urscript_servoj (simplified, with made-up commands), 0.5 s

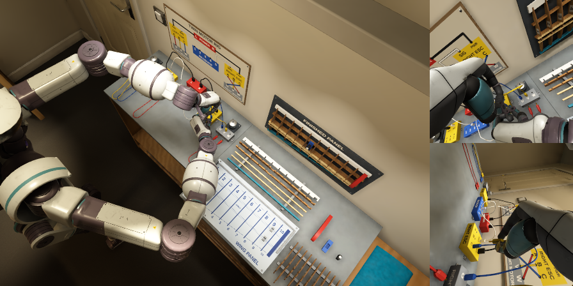R joints 98 66 -96 100 0 14 23, 793 -252 119, 79 22 -57, -4 95 31, 0, tips 21 45 153, 24 72 155, 9 54 86. L joints 116 -3 -90 75 56 -83 80, 784 -291 236, -1 0 -100, -100 -1 1, 0, tips 24 -50 134, 28 -66 135, 9 -56 79. Torso joints 471. Base. Camera 286 -821 1421, 30 31 -90, 70 -71 -1
right: servoj([1.7120, 1.1511, -1.6768, 1.7527, 0.0064, 0.2422, 0.3997])
right: rq_move(255)
right: set_thumb([0.021, 0.045, 0.153])
right: set_index([0.024, 0.072, 0.155])
right: set_middle([0.009, 0.054, 0.086])
left: servoj([2.0200, -0.0472, -1.5762, 1.3067, 0.9725, -1.4448, 1.4026])
left: rq_move(255)
left: set_thumb([0.024, -0.050, 0.134])
left: set_index([0.028, -0.066, 0.135])
left: set_middle([0.009, -0.056, 0.079])
set_torso([0.471])
set_base([0.000, 0.000, 0.0000])

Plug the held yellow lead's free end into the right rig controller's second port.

right: set_thumb([0.023, 0.054, 0.150])
right: set_index([0.026, 0.063, 0.152])
right: set_middle([0.009, 0.054, 0.080])
left: set_thumb([0.026, -0.065, 0.125])
left: set_index([0.030, -0.054, 0.128])
left: set_middle([0.009, -0.056, 0.080])
